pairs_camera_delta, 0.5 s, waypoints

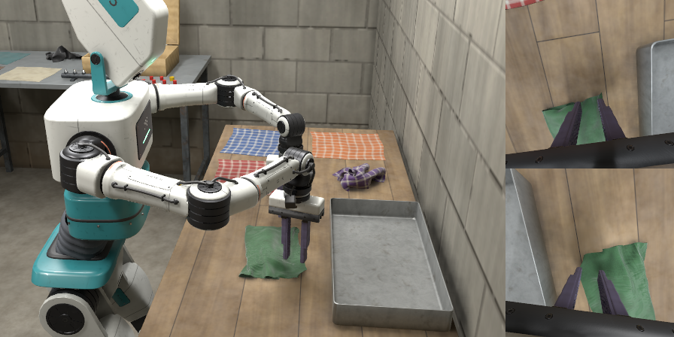R 108 220 1532, 0 91 41, -92 -16 36, 34. L 102 126 1719, -1 94 35, 99 4 -10, 34. Base. Camera 876, 0 -91 -41

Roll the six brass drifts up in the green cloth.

R: position x=-5 y=+15 z=-11 rotation rx=+0.0 ry=-14.6 rz=-6.6 | L: position x=+10 y=+21 z=-5 rotation rx=+3.7 ry=+0.0 rz=-0.4 | base forward=+0 left=+0 turn_left=+0.0
